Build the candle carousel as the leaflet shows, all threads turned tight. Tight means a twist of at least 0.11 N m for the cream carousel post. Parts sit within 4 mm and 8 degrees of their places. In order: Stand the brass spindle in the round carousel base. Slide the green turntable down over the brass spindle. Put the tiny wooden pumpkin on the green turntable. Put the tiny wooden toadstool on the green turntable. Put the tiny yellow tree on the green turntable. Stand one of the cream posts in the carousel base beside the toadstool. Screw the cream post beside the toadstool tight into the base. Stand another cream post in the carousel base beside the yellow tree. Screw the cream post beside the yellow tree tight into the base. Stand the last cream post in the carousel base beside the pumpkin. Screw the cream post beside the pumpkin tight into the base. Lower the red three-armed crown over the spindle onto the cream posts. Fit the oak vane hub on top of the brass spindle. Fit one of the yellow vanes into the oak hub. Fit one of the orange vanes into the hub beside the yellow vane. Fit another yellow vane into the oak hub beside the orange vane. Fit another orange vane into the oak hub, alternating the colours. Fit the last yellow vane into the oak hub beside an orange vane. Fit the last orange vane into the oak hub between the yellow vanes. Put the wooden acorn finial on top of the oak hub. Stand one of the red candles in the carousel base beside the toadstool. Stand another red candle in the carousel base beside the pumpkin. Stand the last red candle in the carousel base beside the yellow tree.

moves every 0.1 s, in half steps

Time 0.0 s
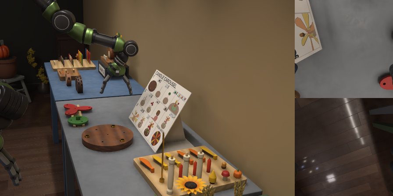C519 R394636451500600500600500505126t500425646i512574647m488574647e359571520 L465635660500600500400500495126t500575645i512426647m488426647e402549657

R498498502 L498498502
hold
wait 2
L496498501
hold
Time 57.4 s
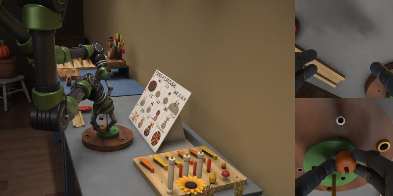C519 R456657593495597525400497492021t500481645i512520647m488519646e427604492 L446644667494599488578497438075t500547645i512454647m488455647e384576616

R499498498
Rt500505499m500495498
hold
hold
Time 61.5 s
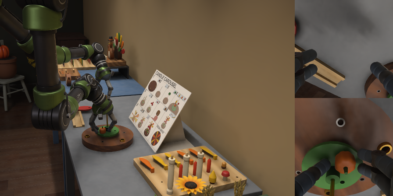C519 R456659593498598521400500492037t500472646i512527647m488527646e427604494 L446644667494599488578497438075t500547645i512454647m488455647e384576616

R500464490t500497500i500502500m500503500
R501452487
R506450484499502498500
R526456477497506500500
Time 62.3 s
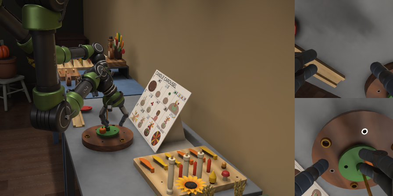C519 R471647583500599516400499504043t500469646i512529647m488529646e427604492 L446644667494599488578497438075t500547645i512454647m488455647e384576616

R606498438491524501500
R606500435490524500500
R606500435492524499500
R605500434492522499500
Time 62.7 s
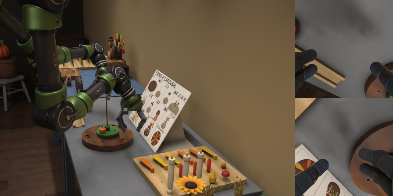C519 R490648571501599511402499519043t500469646i512529647m488529646e429603494 L446644667494599488578497438075t500547645i512454647m488455647e384576616

R605498434493522500500
R605496434493520500500
R605496434493518500500
R605494434494516499500
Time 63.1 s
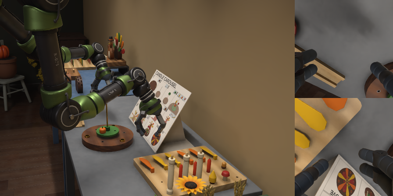C519 R509647560501600507405499531043t500469646i512529647m488529646e433603497 L446644667494599488578497438075t500547645i512454647m488455647e384576616

R604494432494516499500
R605492434494514499500
R605492434494514499500
R603490435494512499500
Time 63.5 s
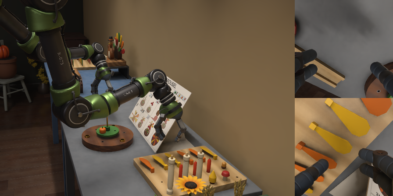C519 R529646548501600504408500539043t500469646i512529647m488529646e441602501 L446644667494599488578497438075t500547645i512454647m488455647e384576616

R603490435496512498500
R603490435496512498500
R605490434496512498500
R603492430496510498500
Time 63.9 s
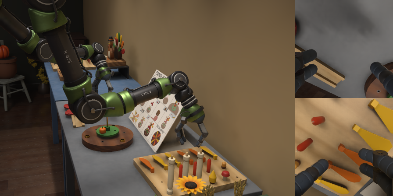C519 R548645536502600501411501546043t500469646i512529647m488529646e453599504 L446644667494599488578497438075t500547645i512454647m488455647e384576616

R600494430497512500500
R596500425497512500500
R594504422500514500500
R586518418500516500500
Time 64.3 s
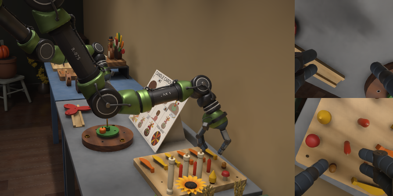C519 R566645523501600500415500553043t500469646i512529647m488529646e466593504 L446644667494599488578497438075t500547645i512454647m488455647e383576616

R577530422500516500500
R556546437498512501500
R534552454498510501500
R514540475
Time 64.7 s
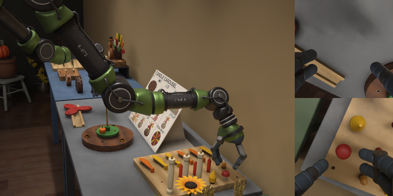C519 R576654512499600500420499559043t500469646i512529647m488529646e477588502 L446644667494599488578497438075t500547645i512454647m488455647e383576616

hold
hold
hold
hold
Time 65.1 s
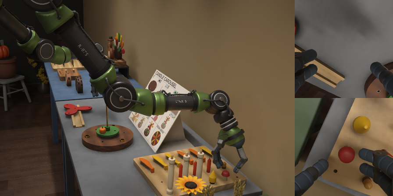C519 R576655511500600500420500560043t500469646i512529647m488529646e478587502 L446644667494599488578497438075t500547645i512454647m488455647e383576616

hold
hold
R496496501
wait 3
R497512500
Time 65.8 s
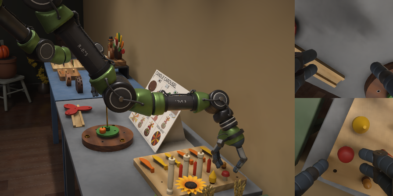C519 R576655512500600500420500560043t500469646i512529647m488529646e478587502 L446644667494599488578497438075t500547645i512454647m488455647e383576616

R497526500
R497534500
R498534501502500499500
R496530501
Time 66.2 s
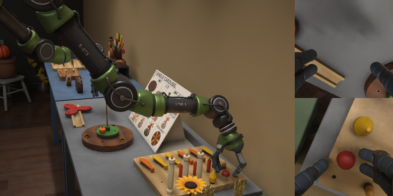C519 R576661512500600500420500560043t500469646i512529647m488529646e479586502 L446644667494599488578497438075t500547645i512454647m488455647e383576616

R497526500
R497522500
R497518500
R497510500
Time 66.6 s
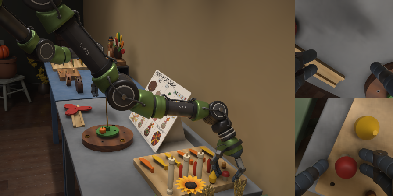C519 R576666512500600500420500560043t500469646i512529647m488529646e480586502 L446644667494599488578497438075t500547645i512454647m488455647e383576616

hold
hold
Rt500504500i500495500m500496500
Rt500505500
Rt500505500i500495500m500496500
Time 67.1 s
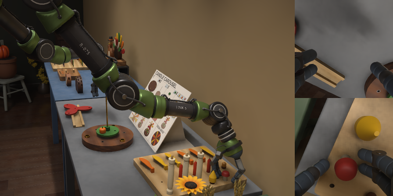C519 R576666512500600500420500560037t500472646i512527647m488527646e481585502 L446644667494599488578497438075t500547645i512454647m488455647e383576616

Rt500505500i500495500m500496500
Rt500500499i500495500m500496500
Rt500499500i500495500m500496500
Ri500495500m500496500
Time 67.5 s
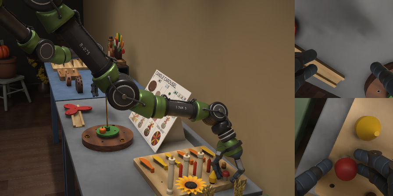C519 R576666512500600500420500560030t500475645i512522647m488523646e481585502 L446644667494599488578497438075t500547645i512454647m488455647e383576616

Ri500495500m500496500
Ri500495500m500496500
Ri500495500m500496500
Ri500499500m500496500
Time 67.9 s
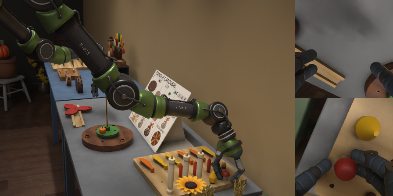C519 R576666512500600500420500560027t500474646i512517647m488518646e480585502 L446644667494599488578497438075t500547645i512454647m488455647e383576616

Rm500496500
Rm500496500
Rm500496500
Rm500496500
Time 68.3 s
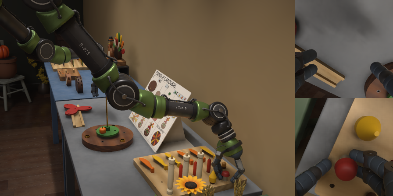C519 R576666512500600500420500560024t500474646i512516647m488514646e481585502 L446644667494599488578497438075t500547645i512454647m488455647e383576616

Rm500496500
Rm500496500
Rt500501500i500499500m500499500
Rt500505499i500496499m500498499
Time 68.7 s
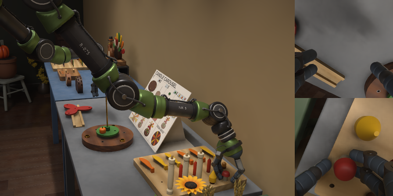C519 R576666512500600500420500560023t500474646i512516647m488511647e480585502 L446644667494599488578497438075t500547645i512454647m488455647e383576616

Rt500504499i500497499m500499499
Ri500497499m500498499
Rt500502499m500498499
Rt500503499i500498499m500497499
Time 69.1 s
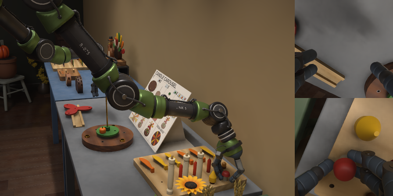C519 R576666512500600500420500560017t500478645i512513646m488511646e480585502 L446644667494599488578497438075t500547645i512454647m488455647e383576616

Ri500498499
Rt500503500i500497500m500496499
Rt500502500i500498500
Rt500502500i500497500m500496499
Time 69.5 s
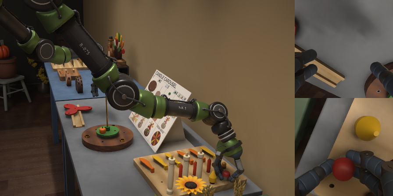C519 R576666512500600500420500560012t500481644i512511646m488510646e480585502 L446644667494599488578497438075t500547645i512454647m488455647e383576616

Rt500500501i500499500m500498500
Rm500497500
Rt500501500i500499500m500497499
Ri500498499m500496499
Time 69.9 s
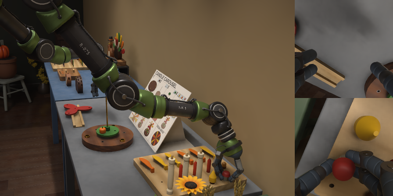C519 R576666512500600500420500560012t500481645i512511646m488509646e480585502 L446644667494599488578497438075t500547645i512454647m488455647e383576616

Rt500502499
Rt500502499i500497499
Rt500503499i500496499m500495498
hold
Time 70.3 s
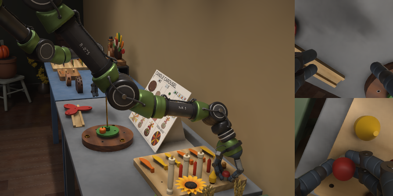C519 R575666512500600500420500560010t500482644i512510646m488509646e480585502 L446644667494599488578497438075t500547645i512454647m488455647e383576616

Rm500494498
R499490498
R499478498
R498468501
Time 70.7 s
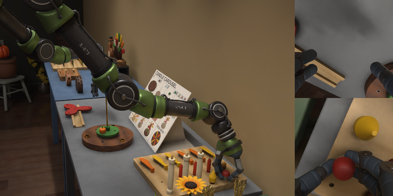C519 R575665512500600501420499560009t500483644i512510646m488508646e480586502 L446644667494599488578497438075t500547645i512454647m488455647e383576616

R499460506499496498500
R497450517499490498500i500498500m500498500
R495440531499484496500t500501500i500499500m500499500
R480430548499476496500
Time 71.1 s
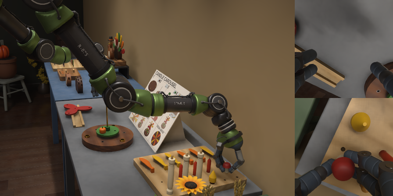C519 R576657514501600500417501556008t500483644i512509646m488506646e477588502 L446644667494599488578497438075t500547645i512454647m488455647e384576616

R463426565498466497500
R442434577499460498500t500502500i500498500
R425448584500458500500i500498499m500497499
R412466584500458503500t500503499i500497499
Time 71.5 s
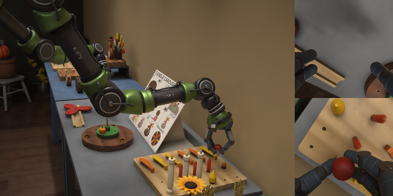C519 R567646527503600500407503536008t500483644i512509646m488506646e467593504 L446644667494599488578497438075t500547645i512454647m488455647e383576616

R407482583500460503500
R403494581501460504500t500504499i500497499m500496499
R401502579502460506500
R400508577502462506500
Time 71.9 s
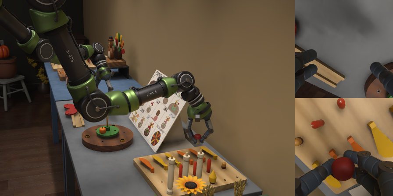C519 R550644542501600500401501511007t500483644i512508646m488506646e455598505 L446644667494599488578497438075t500547645i512454647m488455647e384576616

R399512576502462506500i500496499
R398514574503462508500t500503499i500497499m500497499
R400516573503462508500
R400516573503462508500
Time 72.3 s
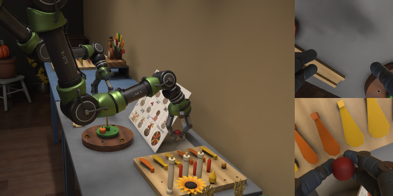C519 R532646556497600500401497487007t500483644i512508646m488506646e446601503 L446644667494599488578497438075t500547645i512454647m488455647e384576616

R400516573502462506500t500504499i500496499m500496498
R398516574503462505500t500503499i500497499m500497498
R398516574503460505500m500497499
R397516572505460504500
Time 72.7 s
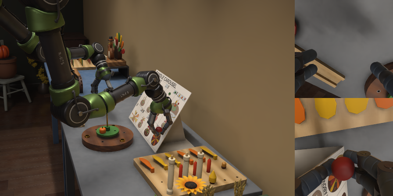C519 R514649570494600500407494464007t500483645i512508646m488505646e439602502 L446644667494599488578497438075t500547645i512454647m488455647e384576616

R398514571505460504500t500504499
R397512570505460504500i500496499
R397510570505460504500m500496499
R393510567505460504500m500496498
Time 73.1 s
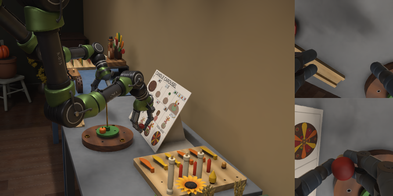C519 R495652583492600501419494442007t500483645i512508646m488505646e435602502 L446644667494599488578497438075t500547645i512454647m488455647e384576616

R395510566507460503500t500505499
R402508562507462503500
R411506555507466503500
R426506544506472501500
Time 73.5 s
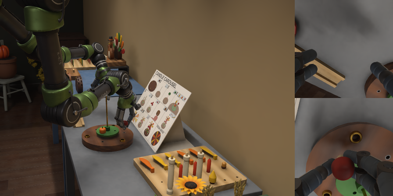C519 R477654594491600502435495424006t500483645i512508646m488505646e433603502 L446644667494599488578497438075t500547645i512454647m488455647e384576616

R440506537506478501500t500504499
R462506522t500503499m500497499
R481502511503494500500
hold
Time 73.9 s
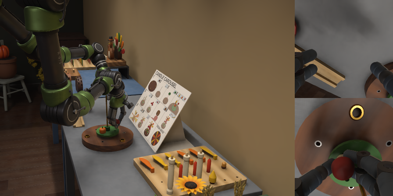C519 R469655600490599503443497418007t500483645i512508646m488505646e432602503 L446644667494599488578497438075t500547645i512454647m488455647e384576616

hold
hold
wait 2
R502500496
hold
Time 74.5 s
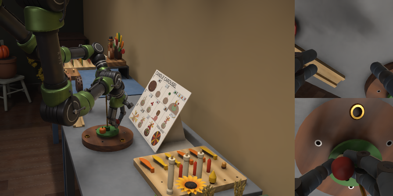C519 R469655599490599503443497418007t500483645i512508646m488505646e432603503 L446644667494599488578497438075t500547645i512454647m488455647e384576616

hold
hold
hold
R498500497496500501500
R495502496490500500500
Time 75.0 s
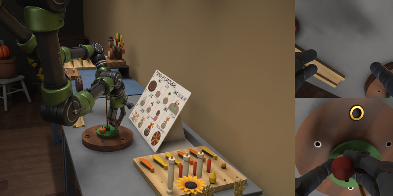C519 R469655599490599502443496418007t500483645i512508646m488505646e432602503 L446644667494599488578497438075t500547645i512454647m488455647e384576616

R493506497490498500500
R494508499493498497500
R496510498
R497510500
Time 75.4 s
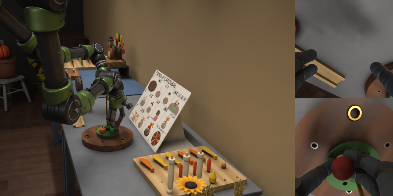C519 R469657599491600497444493417007t500483645i512508646m488505646e432602505 L446644667494599488578497438075t500547645i512454647m488455647e384576616

R499510498
R499510498
R499508498
hold
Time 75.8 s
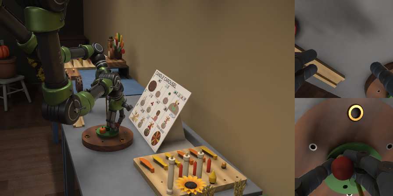C519 R469659599491600498444493417007t500483645i512508646m488505646e432602505 L446644667494599488578497438075t500547645i512454647m488455647e384576616

hold
hold
Rt500503499i500497498m500498499
Rt500501500i500499500m500499500
Rt500499500i500501500m500501500
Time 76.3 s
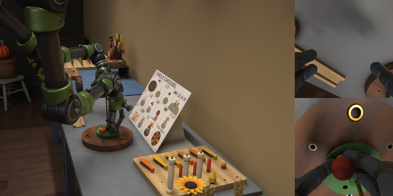C519 R469659599491600498444493417007t500483645i512508646m488506647e432602505 L446644667494599488578497438075t500547645i512454647m488455647e384576616

Rt500498500i500502500m500502500
Rt500497500i500503500m500503500
Rt500496500i500504500m500505500
Rt500490500i500514500m500517500
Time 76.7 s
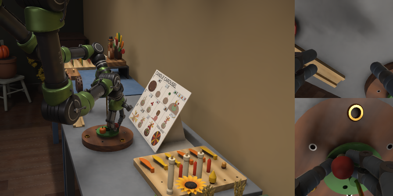C519 R469659599491600498444493417014t500479645i512512646m488509646e432602505 L446644667494599488578497438075t500547645i512454647m488455647e384576616

Rt500486500i500517500m500520500
Rm500518500
Rt500494500m500509500
R499498498t500500501
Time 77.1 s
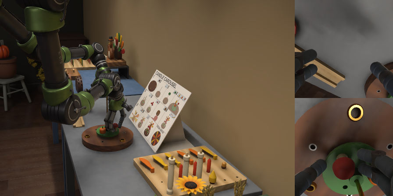C519 R469659599491600498444493417043t500467645i512527647m488528647e432602505 L446644667494599488578497438075t500547645i512454647m488455647e384576616

R500484497t500504500
R502466499
R504452499
R504448499t500502500
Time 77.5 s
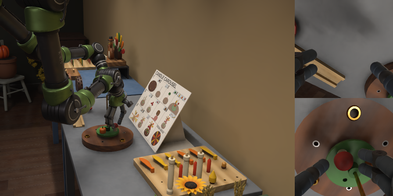C519 R469653599491600498444493417040t500470645i512528647m488528647e432602505 L446644667494599488578497438075t500547645i512454647m488455647e384576616

R518458487498506501500t500501500
R539474472496512501500
R563488454493522497500
R581498438492528496500
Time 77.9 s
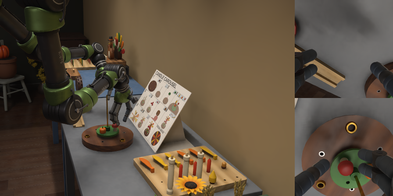C519 R477649594491600496437491423039t500471645i512528647m488528647e434602505 L446644667494599488578497438075t500547645i512454647m488455647e384576616

R590502427492532496500
R593502423490532497500
R593500420490532497500
R591500421491532494500
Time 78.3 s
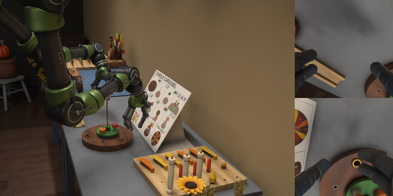C519 R494649580492599492423489438039t500471645i512528647m488528647e435602503 L446644667494599488578497438075t500547645i512454647m488455647e384576616

R591498421491532494500
R590496420491532494500
R592494419493530493500
R590494420491530491500
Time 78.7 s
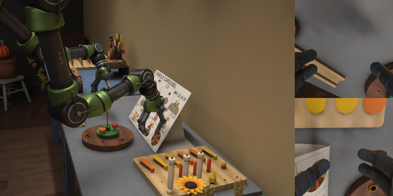C519 R511649566493599489412489455039t500471645i512528647m488528647e438602502 L446644667494599488578497438075t500547645i512454647m488455647e384576616

R590494420491530491500
R590492420491530491500
R590490420493530493500
R590488420493530493500
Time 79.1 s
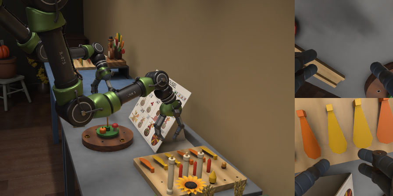C519 R527648552495599486404491473039t500471645i512528647m488528647e443601503 L446644667494599488578497438075t500547645i512454647m488455647e384576616

R590490420493530493500
R590488420491530491500
R587490419491530491500
R585492416493530493500
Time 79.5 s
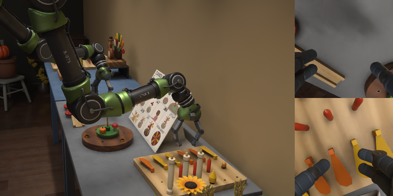C519 R544646537496598482401494492039t500471645i512528647m488528647e452599504 L446644667494599488578497438075t500547645i512454647m488455647e384576616

R583496413493532493500
R581500409491532494500
R572506408491532494500
R564514406494532495500
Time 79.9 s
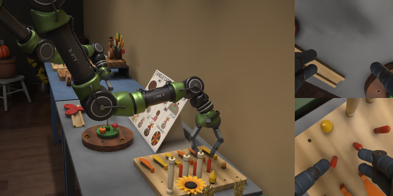C519 R558647521495597478401497512039t500471645i512528647m488528647e462596504 L446644667494599488578497438075t500547645i512454647m488455647e383576616

R548528415494528495500
R534538430495522496500
R516532457
R505514479499506498500
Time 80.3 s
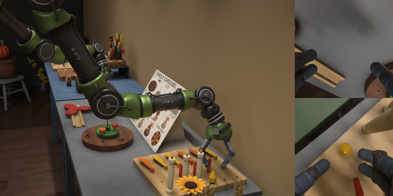C519 R564653510493597477403499524039t500471645i512528647m488528647e468593502 L446644667494599488578497438075t500547645i512454647m488455647e383576616

R498502494
hold
hold
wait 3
R496498501
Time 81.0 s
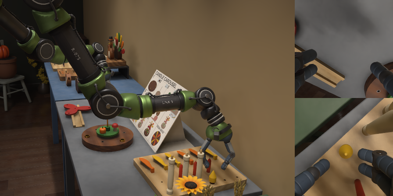C519 R564653509494597477403500525039t500471645i512528647m488528647e468593502 L446644667494599488578497438075t500547645i512454647m488455647e384576616

hold
hold
hold
R498512497
R497528492
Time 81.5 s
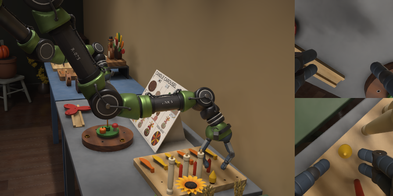C519 R564653510494597477403500525039t500471645i512528647m488528647e467593502 L446644667494599488578497438075t500547645i512454647m488455647e384576616

R496536491
R496536491
R496532491
R496530491
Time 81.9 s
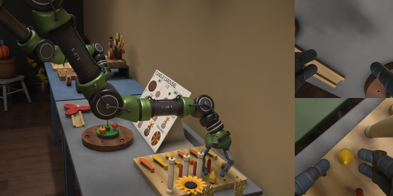C519 R564660508493597477403500525039t500471645i512528647m488528647e468593501 L446644667494599488578497438075t500547645i512454647m488455647e383576616

R495524493
R497520495
R498510497
hold
